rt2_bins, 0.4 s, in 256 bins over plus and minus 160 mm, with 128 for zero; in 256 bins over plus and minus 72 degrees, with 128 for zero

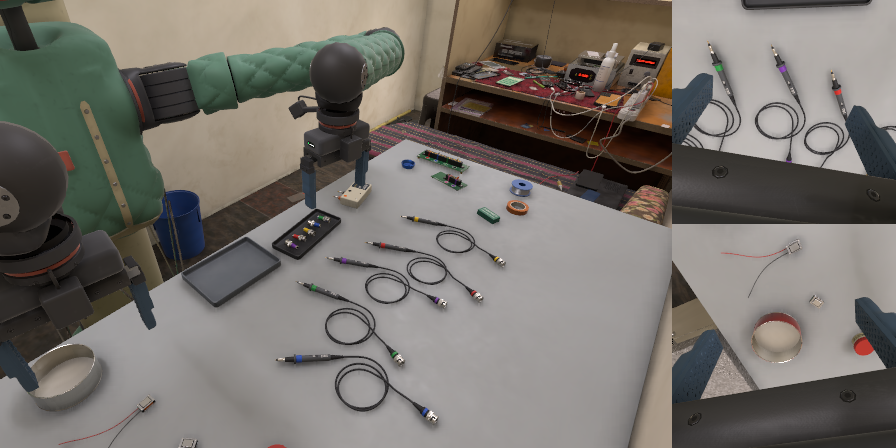R 697 -113 189, 0 0 -100, 0 100 0, 110. L 602 326 168, 0 0 -100, 0 100 0, 110. Camera 1078 -99 563, -60 54 -60, 66 75 2

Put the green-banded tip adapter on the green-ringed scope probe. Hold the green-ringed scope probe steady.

0 128 131 128 128 128 132 0 124 131 125 127 130 131 0
